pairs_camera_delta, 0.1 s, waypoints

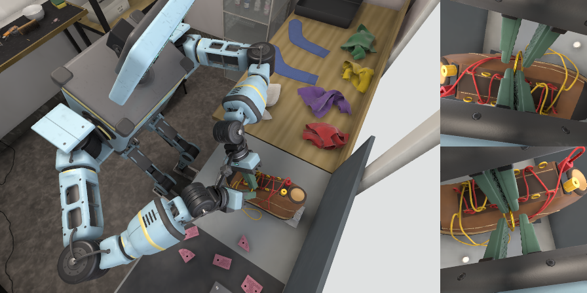R 95 155 738, 74 7 67, 66 7 -74, 18. L 107 126 748, 40 81 44, -66 -8 74, 3. Base. Camera 876, -4 -49 -87

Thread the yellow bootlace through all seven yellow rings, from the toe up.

R: position x=+0 y=+1 z=+0 rotation rx=-0.7 ry=-0.3 rz=+0.5 | L: position x=+0 y=+0 z=+0 rotation rx=-0.5 ry=+0.1 rz=+0.3 grip=-3 | base forward=+0 left=+0 turn_left=+0.0
